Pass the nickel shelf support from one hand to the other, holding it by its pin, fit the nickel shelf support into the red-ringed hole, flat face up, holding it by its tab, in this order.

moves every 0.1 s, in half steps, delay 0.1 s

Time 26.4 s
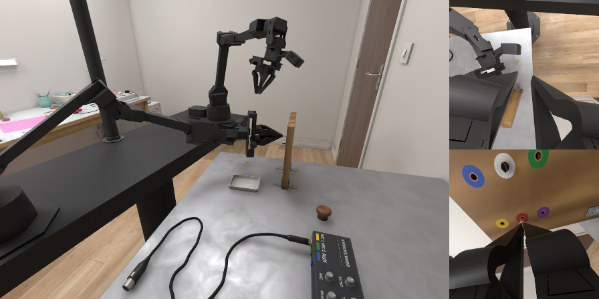C525 R545565414600501499499600505001 L527538442475597497559518578020

R506462498504500494500
R507454497505498491500
R510450493
hold
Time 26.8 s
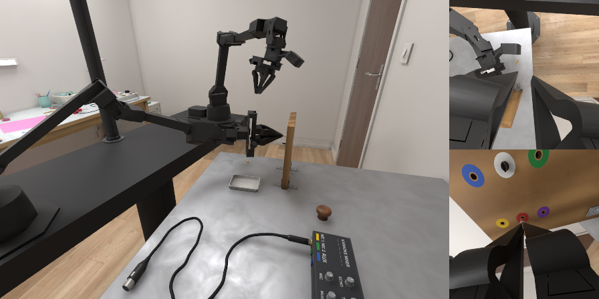C525 R545564414600500499500600506001 L527538442475597497559518578020

R511452489
R509452490
R510452487
hold
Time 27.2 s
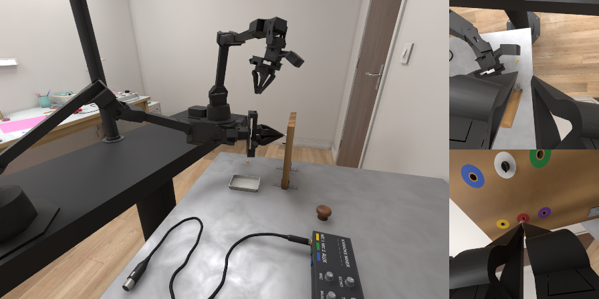C525 R545564414600500500500600506001 L527538442475597497559518578020

hold
R508456488504502494500
R508458492505502496500
hold
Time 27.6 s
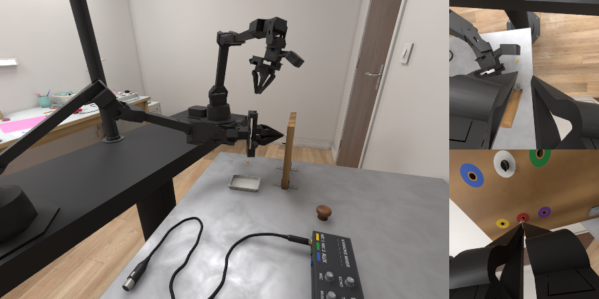C525 R545565414600501500499600506002 L527538442475597497559518578020

R507456491
R509454490
R509452490
R510452487
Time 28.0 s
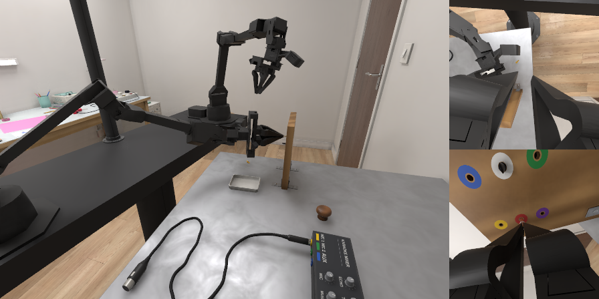C525 R545565413600502500498600506001 L527538442475597497559518578020

hold
hold
R508450488505502491505
R508448483505504491500
